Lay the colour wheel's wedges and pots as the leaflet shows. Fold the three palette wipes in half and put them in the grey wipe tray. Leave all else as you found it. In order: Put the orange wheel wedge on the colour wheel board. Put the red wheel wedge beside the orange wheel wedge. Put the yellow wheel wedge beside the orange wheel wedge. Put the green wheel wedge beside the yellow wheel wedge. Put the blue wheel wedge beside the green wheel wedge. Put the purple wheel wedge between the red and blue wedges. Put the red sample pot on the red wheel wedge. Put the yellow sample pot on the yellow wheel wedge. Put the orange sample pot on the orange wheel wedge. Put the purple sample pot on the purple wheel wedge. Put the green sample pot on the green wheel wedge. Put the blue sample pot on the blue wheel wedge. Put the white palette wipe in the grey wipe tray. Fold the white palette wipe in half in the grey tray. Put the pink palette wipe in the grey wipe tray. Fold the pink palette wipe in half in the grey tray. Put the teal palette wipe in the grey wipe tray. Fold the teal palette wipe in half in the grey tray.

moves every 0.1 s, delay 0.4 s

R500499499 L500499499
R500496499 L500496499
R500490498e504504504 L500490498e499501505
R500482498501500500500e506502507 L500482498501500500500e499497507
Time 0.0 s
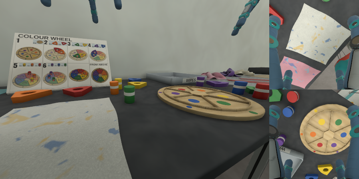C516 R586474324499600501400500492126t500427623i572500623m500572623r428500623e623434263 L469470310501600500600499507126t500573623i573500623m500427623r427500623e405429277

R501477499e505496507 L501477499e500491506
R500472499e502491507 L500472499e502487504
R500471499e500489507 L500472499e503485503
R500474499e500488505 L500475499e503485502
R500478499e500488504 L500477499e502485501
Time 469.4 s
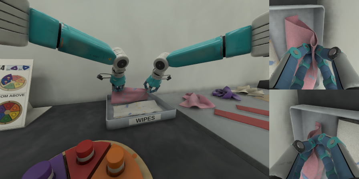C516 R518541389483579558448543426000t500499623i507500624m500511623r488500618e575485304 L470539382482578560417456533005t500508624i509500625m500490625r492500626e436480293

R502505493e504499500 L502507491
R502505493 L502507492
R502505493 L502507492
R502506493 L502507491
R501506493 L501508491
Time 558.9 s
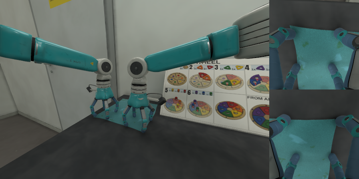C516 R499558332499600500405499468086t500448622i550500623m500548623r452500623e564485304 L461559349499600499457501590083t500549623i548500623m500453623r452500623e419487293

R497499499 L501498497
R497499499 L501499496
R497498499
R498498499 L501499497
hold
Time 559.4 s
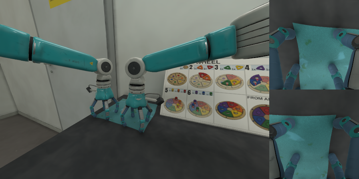C516 R497558332499600501405499468083t500452623i548500623m500548623r452500623e563485304 L461559348499600499457501590082t500548623i548500623m500452623r452500623e418487293

hold
R500500498 L500499499
R500501498 L500500499
R500502499 L500502499
L500502499
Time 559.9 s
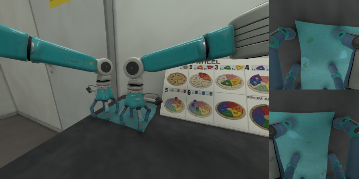C516 R496557332499600501405499468083t500452623i548500623m500548623r452500623e562486304 L462559347500600499457501590082t500548623i548500623m500452623r452500623e417486293

R500501499t500499500i496500500m500497500r503500500
Rt500505500i488500499m500489499r511500499
Rt500511499i480500497m500481497r520500497 L500500499500500500500
Rt500512500i481500498r518500498
R499501499500500500500t500510499i490500499m500491499r510500499
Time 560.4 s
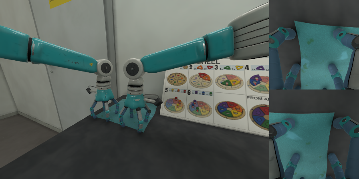C516 R496558331499600501405499468083t500452623i548500623m500548623r452500623e561486304 L462560347500600499457501590082t500548623i548500623m500452623r452500623e418487293

Rt500509500
Ri501500501m500500501r500500501 L500501499
Rt500506500i502500501m500502501r499500501
Rr498500501
Ri502500501 Lt500499501
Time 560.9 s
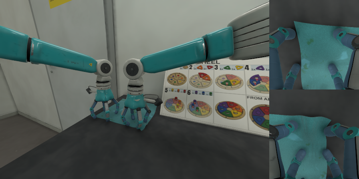C516 R496558332500600501405500469060t500457623i530500621m500530621r470500621e561486304 L462560347500600500457500590082t500548623i548500623m500452623r453500623e417487293

Rt500504500m500503501r498500501 Lr499500501
Ri502500501
Rr498500501
Rm500504501
Lt500499500
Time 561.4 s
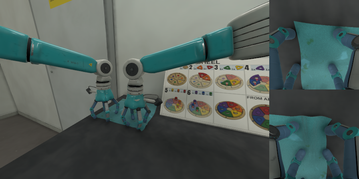C516 R496558332500600501405500469058t500459623i532500622m500530622r468500622e561486304 L462560347500600500457500590082t500548623i548500623m500452623r453500623e417487293

Rt500503500
hold
Ri502500500r498500500 L500501499500500500500
Rt500504500i503500500m500504501r497500500 L500501499501500500500r498500500
Ri504500500m500505501r495500500 L500501499501500500500
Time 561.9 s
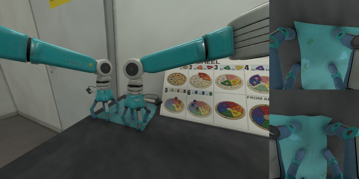C516 R496558332500600501405500469059t500459623i533500623m500532622r468500623e561486304 L462560347500600500457500590082t500548624i548500623m500452623r453500623e417487293

Li499500500m500501500r499500500
R499501499t500505499m500506501r496500500 L500500500t500495500i493500500m500507500r507500500
Rt500502500i498500500m500500501r501500500 L499501501t500485498i479500497m500521497r521500497
Rt500506499i492500499m500494499r508500499 L499501502t500474494i464500490m500536490r536500490
Rt500509498i487500497m500489497r514500497 L498500503t500467489i457500482m500542482r545500481
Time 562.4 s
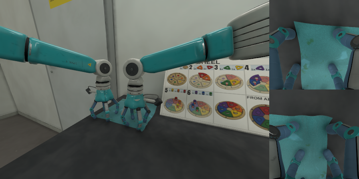C516 R496558332500600501405500469060t500459623i536500623m500533622r465500623e561486304 L462560347501600501457499590082t500548624i548500623m500452623r453500623e416487293

Rt500510498i488500497m500488497r513500497 L499500503t500474491i469500487m500530487r532500486
R499500498t500508499i493500499m500493499r507500499 L499499503t500488497i488500497m500512497r512500497
R499500498t500508499i495500499m500495499r505500499 L499499502t500500502i501500504m500499504r499500504
R500500499t500505500i498500501m500499501r501500501 L499499502t500509506i509500507m500491507r491500507
R501501500t500505500m500498501r502500501 L499498502t500518507i522500509m500478509r478500509
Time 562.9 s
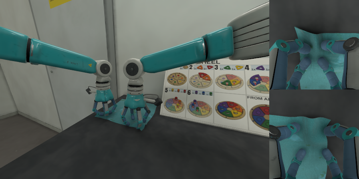C516 R496558332500600501405500469048t500464622i526500621m500525620r474500621e561486304 L461560348500600501457499590009t500515615i507500611m500493611r492500611e417487293

R501501500t500503500i500500501m500500501r500500501 L499498503t500516506i521500508m500479508r479500508
R501501500t500507499i495500499m500494499r506500499 L499498503t500511504i516500505
R501501500t500508499i493500498m500493498r507500498 L498500503i507500503m500494503r495500502
R501501501t500514496i485500494m500485494r515500494 L499501503t500500501i498500500m500502500r503500499
R501501501t500515495i484500492m500484492r516500492 L499502503t500494498i490500497m500510497r511500497
